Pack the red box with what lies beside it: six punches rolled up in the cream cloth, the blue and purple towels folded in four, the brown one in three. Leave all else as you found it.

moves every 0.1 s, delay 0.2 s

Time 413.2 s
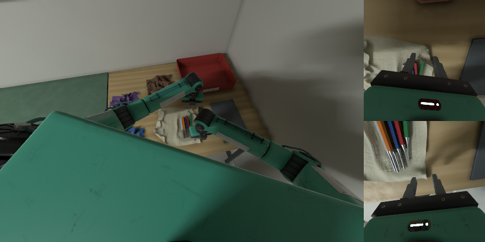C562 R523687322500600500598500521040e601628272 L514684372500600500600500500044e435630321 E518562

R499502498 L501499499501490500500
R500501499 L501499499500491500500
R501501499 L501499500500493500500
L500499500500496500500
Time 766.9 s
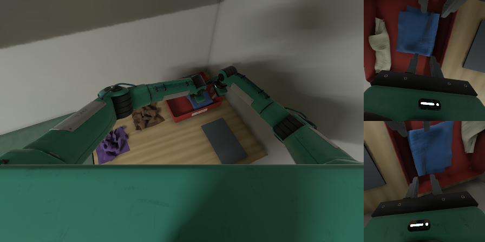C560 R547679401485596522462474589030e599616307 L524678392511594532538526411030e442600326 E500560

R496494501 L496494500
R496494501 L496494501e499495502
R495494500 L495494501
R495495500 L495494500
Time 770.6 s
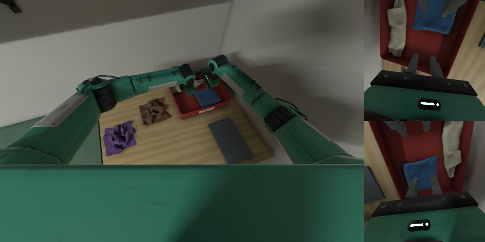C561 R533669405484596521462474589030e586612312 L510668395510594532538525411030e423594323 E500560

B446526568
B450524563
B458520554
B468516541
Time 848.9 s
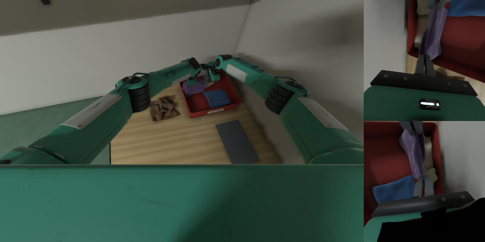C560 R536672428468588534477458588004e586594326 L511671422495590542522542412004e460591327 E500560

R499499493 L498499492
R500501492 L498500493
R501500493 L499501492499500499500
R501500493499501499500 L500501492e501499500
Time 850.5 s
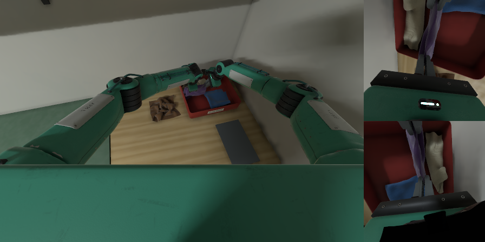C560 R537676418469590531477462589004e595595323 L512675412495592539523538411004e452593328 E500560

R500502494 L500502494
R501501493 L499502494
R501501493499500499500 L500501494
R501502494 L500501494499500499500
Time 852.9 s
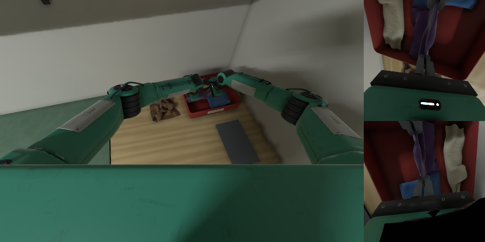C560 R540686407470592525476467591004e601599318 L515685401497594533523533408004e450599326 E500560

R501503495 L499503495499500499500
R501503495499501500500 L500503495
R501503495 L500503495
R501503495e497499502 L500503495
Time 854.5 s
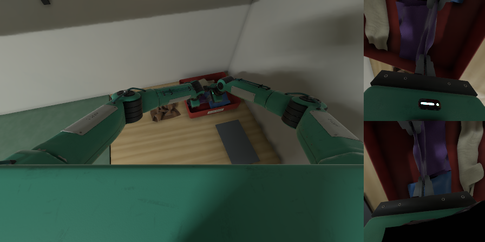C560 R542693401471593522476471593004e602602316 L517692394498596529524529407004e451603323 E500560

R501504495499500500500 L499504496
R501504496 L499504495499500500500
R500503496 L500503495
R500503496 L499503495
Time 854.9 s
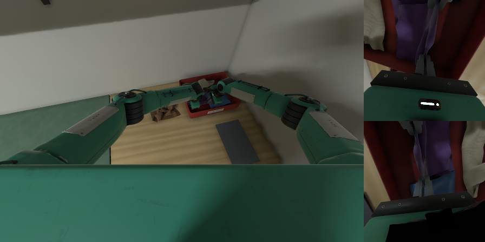C560 R542696399471594520476472593004e601603316 L517695393498596529524528407004e452604323 E500560

R501503496499500499500 L499503496
R501504496 L499504496499500499500
R500504496 L499504496
R500503496 L499504496
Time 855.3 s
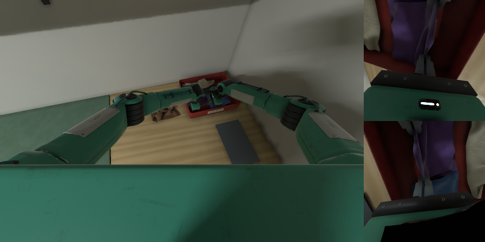C560 R543698398471594520476473593004e601604315 L518696392498596528524527407004e453605322 E500560

hold
hold
hold
R500497498499500500510 L498497498500500500510
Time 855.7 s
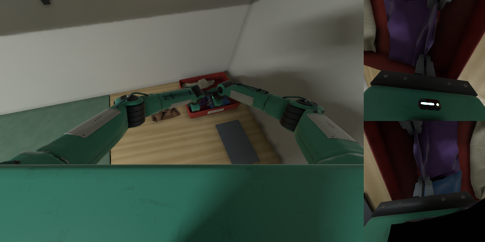C560 R543699397472594519476474593004e601605315 L518699391499596527524526407004e453606321 E500560

R500496497499500500514 L499496497500500500514e503496502
R499495496 L500495496e503497503
R499495496501500500506 L501495496500500500506e502498501
R500495497 L500495496
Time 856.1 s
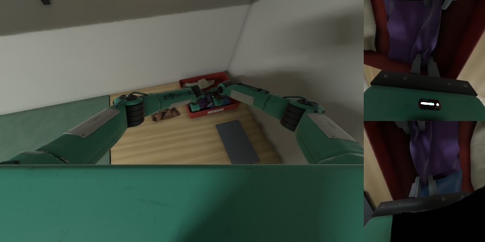C560 R543699397472594518476474594018e601604315 L518698390499596527524526407018e452606322 E500560

R499495497500500500506 L499494497500500500507
R499495496 L499495497
R499494496 L500494496
R500490495 L501490494
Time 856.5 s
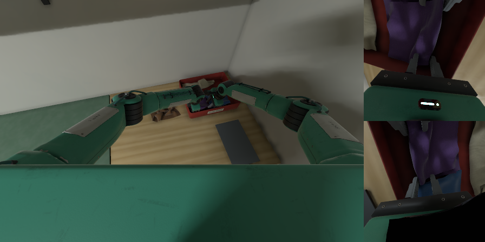C560 R543698396472594519476474593030e603604315 L518697389499596527524526406031e451605322 E500560

R501485493 L501485492
R501481491 L501482491
R501480490e512488500 L501480491
R500478491 L500477492
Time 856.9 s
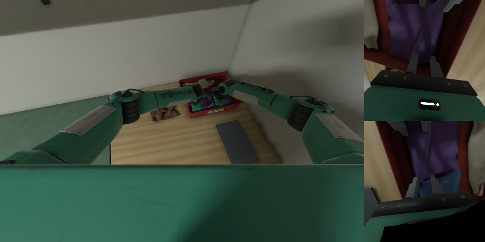C560 R544695394472594519476474594030e607602314 L519694388499596527524526406031e448603324 E500560

R498477494 L497477494
R495477498 L495478498
R494478502 L493478503
R492478507 L491478507
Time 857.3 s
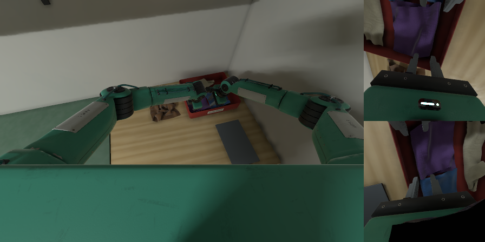C560 R544686391472594519476474593030e613596313 L519685385499596527524526407031e442600326 E500560

R490478512 L488478511e493487507
R488479514 L486479515e494486507
R488479517 L486480516
R488482517 L485482517
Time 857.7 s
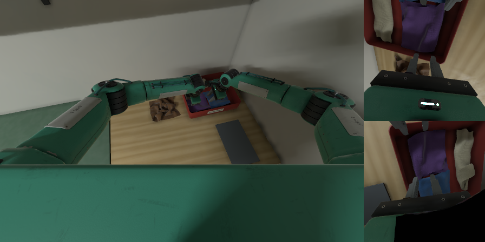C560 R541676394472594519476474594030e612593315 L515675388499596527524526407031e438595329 E500560

R488483518 L485484517
R489485517 L486486516
R491488515 L488488514
R494493508 L493493508
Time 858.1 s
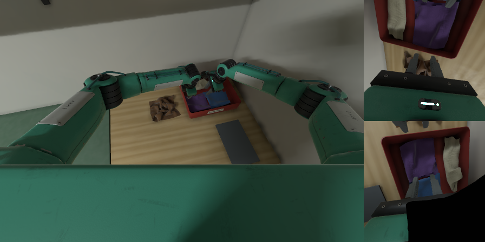C560 R537669402472594518476474594030e606590320 L510668395499596527524526406031e434591330 E500560

L497496502
hold
hold
R496498496 L492499495
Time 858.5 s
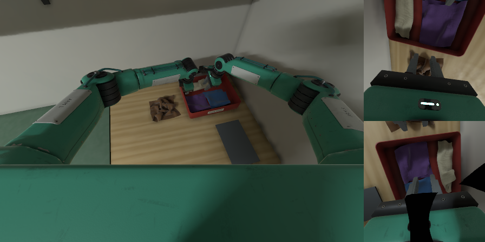C560 R534666406472594518476474594030e603589322 L507665399499596526524526406031e434589331 E500560

R492497494 L484498492500499500500
R489497492 L478498490500498500500
R488497491 L478497490499496499500
R488497490 L478498489498491498500
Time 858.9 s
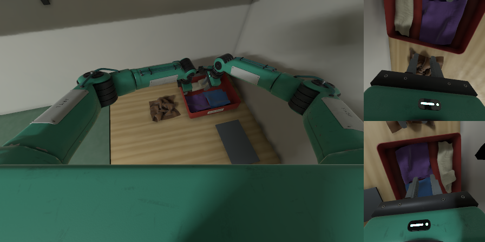C560 R533666405472594519476474594030e602589322 L503665398498596527524526407031e429589331 E500560

R488498490e495498503 L478498489498487497500e481500498
R486499490499502500500 L476498488498484497500
R485499490499505499500 L475498488498483497500
R484500488498509499500 L474500487497482497500
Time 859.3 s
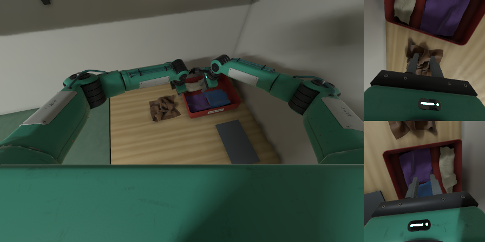C560 R528665402472594519476474593030e603589323 L495664394498597524536524410031e420589329 E500560

R483500488497513499500 L474500487497482497500
R483501489496514499500 L474500487497482497500
R483502489496515499503 L474500486497481497503
R483503488496515499500 L473501486497481497500
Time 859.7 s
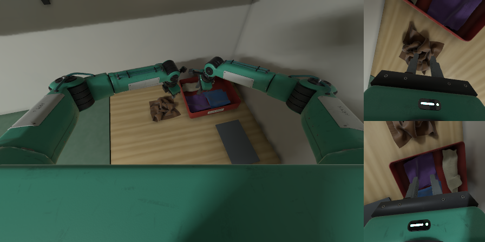C560 R522665397475595519488477597030e600589324 L484664389496598520559518422031e410590326 E500560

R482504488496516499500 L473502486497481497500
R481505488496516499500 L474503485497481497500e479503489
R482507488496516499500 L474505484497481497500e480503489
R482508488496516499500 L475505485497481497500
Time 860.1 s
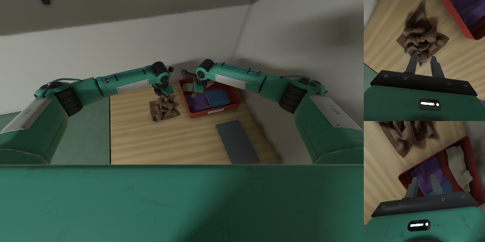C560 R514667393481596518509483598033e595591325 L473665383496599515579512440034e400593322 E500560

R483508489496516499500 L476506485497482497500
R483509490496516499500 L476508485498482497500
R484511489496516498500 L477509486498482497500
R484512489496516498500e477506502 L479510485497482497500
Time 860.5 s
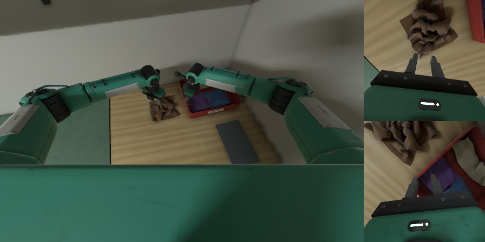C560 R508670389486598516529488595033e588594326 L463667378497599510592506462034e390594316 E500560

R485512490496516499503 L481511486497483497500
R486513492496516499500 L483513487498483497500
R488514492496516499500 L485515487498484498503
R489515492497515499500 L488515487498485498500
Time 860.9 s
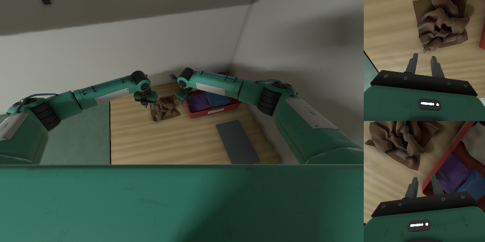C560 R501675385492599513551493586033e579597327 L454671372500600506599501487034e383597309 E500560

R490515493497515499500 L490515488498486498500
R491516494497514499500 L493515489498486497500
R493516494496514499500 L494515491498488498500e498505494
R494516495497514500500 L496509494499493499500
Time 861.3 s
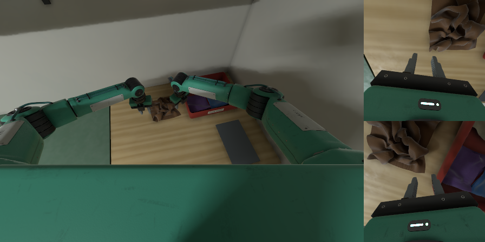C560 R495682382497600508572497570036e570601326 L447679367503600503599497513037e379601303 E500560

R495515496497513500500
R497515496497512499500
R496513497497511499500
R498513497498509500500
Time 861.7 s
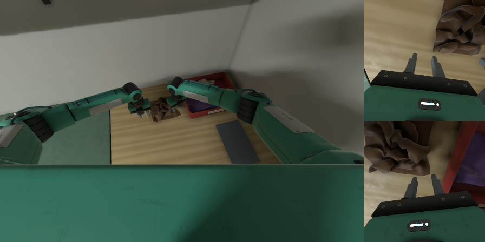C560 R492690380499600503584499554036e563605324 L445683364505600501597495525037e378602301 E500560

R499512497499506500500
R500510498
R499508499
R500505499
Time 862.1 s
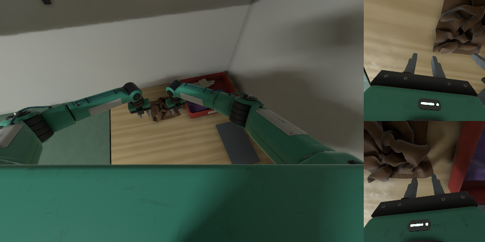C560 R491696379500600500590500543036e557608322 L445683364505600501597495525037e378602301 E500560

hold
hold
hold
hold
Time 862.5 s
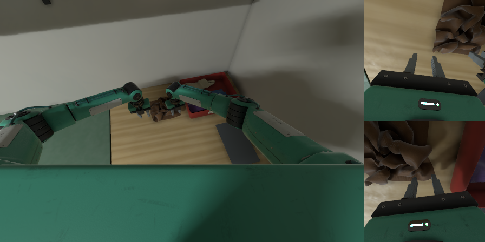C560 R490699379500600500591500542036e555609321 L445683364505600501597495525037e378602301 E500560

L501499499
R502499499 L502499499
L503499499
R502498499 L502499499
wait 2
R501499499
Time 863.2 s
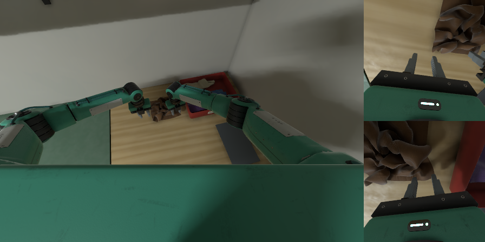C560 R490699379500600500591500542036e555609321 L446683364505600501597495525037e378602301 E500560

R501502499500500500503
R500506498
R499509497500500501500
R498510497
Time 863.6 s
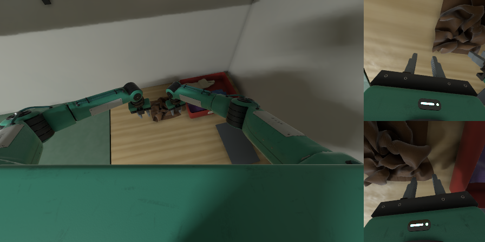C560 R490700379500600500591500542039e555609321 L446683364505600501597495525037e378602301 E500560

R499507498
hold
hold
R501499498
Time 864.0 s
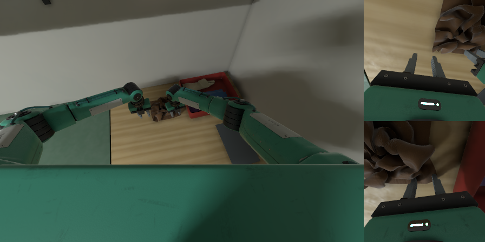C560 R489703379500600500591500542039e552611320 L446683364505600501597495525037e378602301 E500560

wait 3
R501500499
R501501499
R501502499
R501502499
R501503498
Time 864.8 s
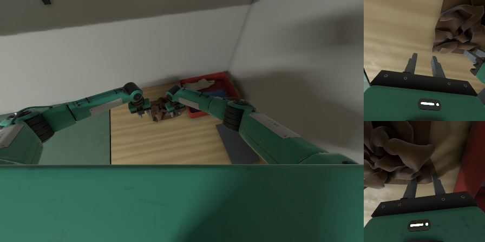C560 R489704379500600500591500542039e552611320 L446683364505600501597495525037e378602301 E500560

R501503498500500501495
hold
R501502499
hold
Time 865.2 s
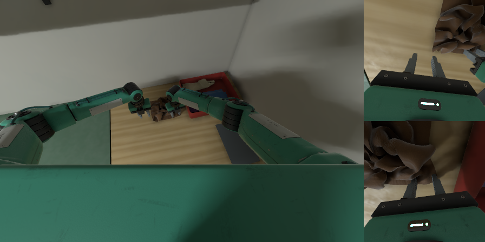C560 R489704379499600500591501542034e551611320 L446683365505600501597495525037e378603302 E500560

hold
hold
hold
hold
R501502498
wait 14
R501503498
hold
R501502498
hold
hold
hold
hold
hold
hold
hold
hold
hold
hold
R501503498
hold
R501502498
hold
hold
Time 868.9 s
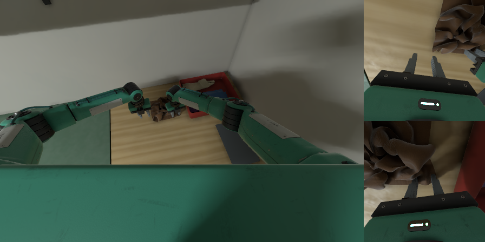C560 R489704379499600500591501542034e551611320 L446683365505600501597495525037e378602302 E500560

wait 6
R501503498
hold
R501502498
R501502498500500500494
hold
hold
hold
R502502498500501500494
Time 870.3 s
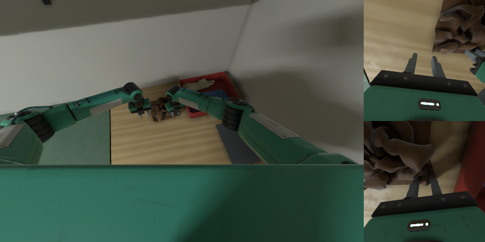C560 R489704379499600500591501542028e551611320 L446683365505600501597495525037e378603302 E500560

hold
R502503498500500500494
hold
R502502498499500500494
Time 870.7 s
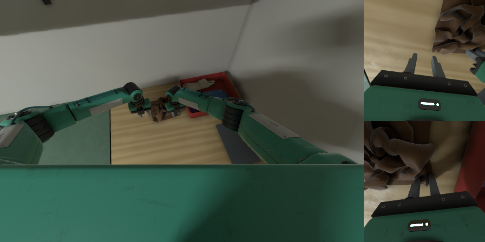C560 R489704379499600500591500541017e551611320 L446683365505600501597495525037e378603302 E500560

hold
R501502498500500500497
hold
R501503498500500500497
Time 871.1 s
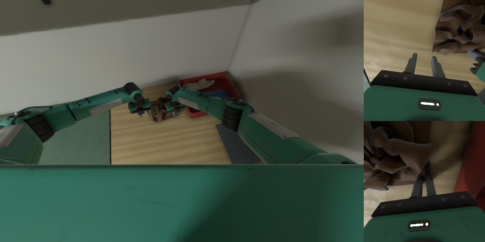C560 R489704379499600499591501542007e551611320 L446683365505600501597495525037e378603302 E500560

hold
R501502498
hold
hold
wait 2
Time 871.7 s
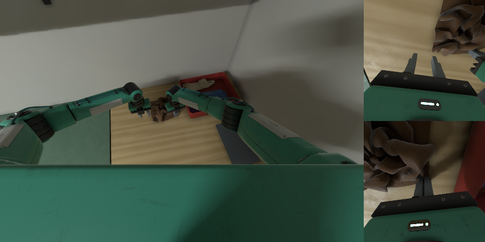C560 R489704379500600500591501542003e550611320 L446683365505600501597495525037e378603302 E500560

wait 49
R501500498
R501501498
hold
R502500498
R502499498
R501498498
R501497498
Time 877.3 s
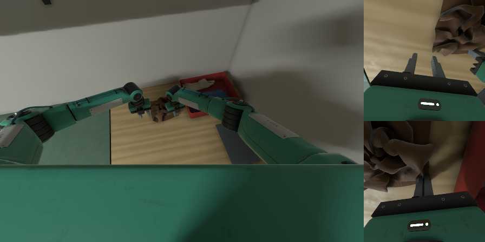C560 R489704379499600500591501542003e551611320 L446683365505600501597495525037e378602301 E500560

R501495499
hold
hold
hold
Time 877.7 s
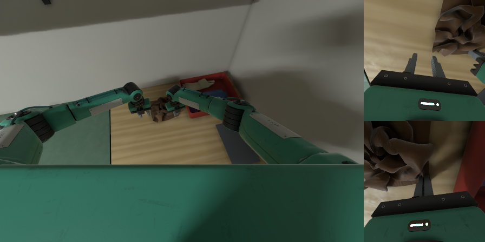C560 R489703379500600499591501541002e552611320 L446683364505600501597495525037e378602301 E500560

R502495498
R504491498500501501500
R506488498501502501500
R508486498500503500500
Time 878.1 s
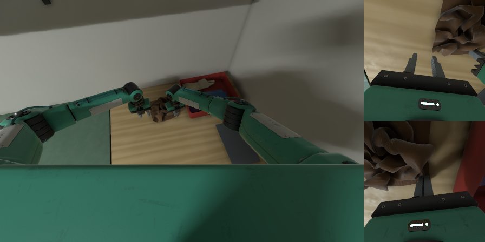C560 R489703379499600499591501542002e553611320 L446683364505600501597495525037e378602301 E500560

R509484497
R510484497500503500500
R512484497501503500500
R513484497500503500500
